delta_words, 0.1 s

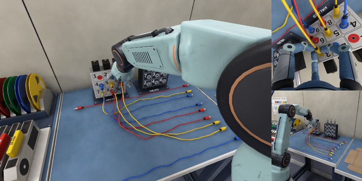R -70 348 538, -18 77 61, -66 -56 50, 11, tips 0 -14 132, 10 11 132, -11 -2 130. Base. Head -18 38. Camera 488, 0 62 79, 100 0 0

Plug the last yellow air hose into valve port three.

R right 3 up 4 away 2 tipaway 4 ccw 4 tipright 2 close 11t500503497i493496496m503502499 B500500500
